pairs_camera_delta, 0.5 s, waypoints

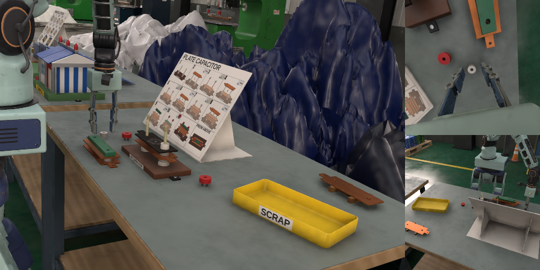R -321 -29 1453, -9 95 30, -86 8 -50, 48. Base. Camera 457, 9 -95 -29

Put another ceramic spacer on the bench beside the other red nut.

position x=+11 y=-14 z=-126 rotation rx=-0.2 ry=+0.0 rz=+0.0 | base forward=+0 left=+0 turn_left=+0.0
